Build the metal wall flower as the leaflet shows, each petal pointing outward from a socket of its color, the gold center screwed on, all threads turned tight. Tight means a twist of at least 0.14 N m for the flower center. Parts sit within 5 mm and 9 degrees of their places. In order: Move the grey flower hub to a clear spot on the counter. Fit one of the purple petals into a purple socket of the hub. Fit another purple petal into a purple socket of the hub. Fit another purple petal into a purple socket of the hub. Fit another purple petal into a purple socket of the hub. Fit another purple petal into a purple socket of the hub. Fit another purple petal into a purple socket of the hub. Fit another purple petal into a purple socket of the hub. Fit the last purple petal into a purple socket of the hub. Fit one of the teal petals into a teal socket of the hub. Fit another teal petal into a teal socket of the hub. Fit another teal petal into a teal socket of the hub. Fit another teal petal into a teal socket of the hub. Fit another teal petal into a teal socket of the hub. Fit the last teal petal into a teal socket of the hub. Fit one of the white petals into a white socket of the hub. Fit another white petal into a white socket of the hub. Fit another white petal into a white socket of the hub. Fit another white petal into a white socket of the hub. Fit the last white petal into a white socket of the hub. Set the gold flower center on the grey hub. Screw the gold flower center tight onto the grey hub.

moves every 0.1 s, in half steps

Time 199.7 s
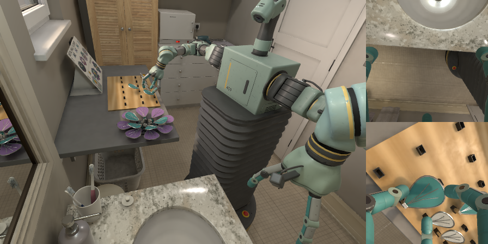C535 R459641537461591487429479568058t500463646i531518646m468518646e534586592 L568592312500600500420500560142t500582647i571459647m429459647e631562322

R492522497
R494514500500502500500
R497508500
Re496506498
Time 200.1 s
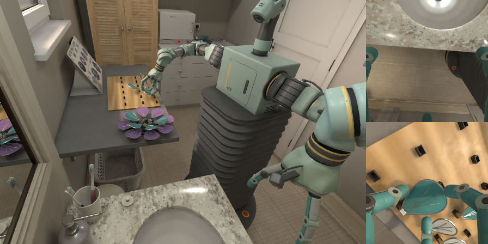C535 R458645536461591487430479568058t500463646i531518646m468518646e532586592 L568592312500600500420500560142t500582647i571459647m429459647e631562322

hold
Rt500503500i497498500m504498500
Rt500504500i496498500
Rt500504500i496498500m504498500
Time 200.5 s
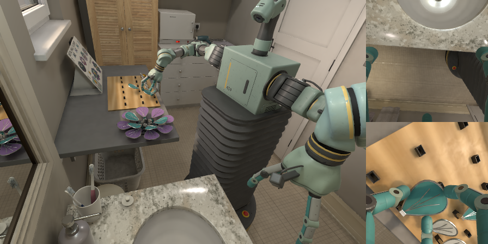C535 R458645536461591487430479568053t500465646i530517646m470517647e532587592 L568592312500600500420500560142t500582647i571459647m429459647e631562322

Rt500504500i496498500m504498500
Rt500504500i501500500m500501500
Rt500504500m499500500
Rt500504500i501501500
Rt500504500
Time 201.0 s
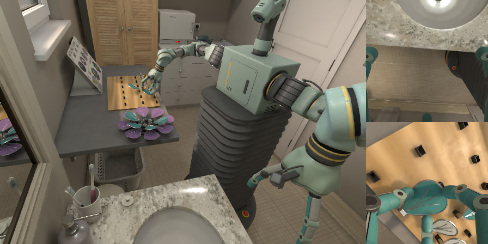C535 R458645536461591487430479568049t500471646i529517647m471517647e532587592 L568592312500600500420500560142t500582647i571459647m429459647e631562322

Rt500504500
Rt500505500
Rt500505500
Rt500505500
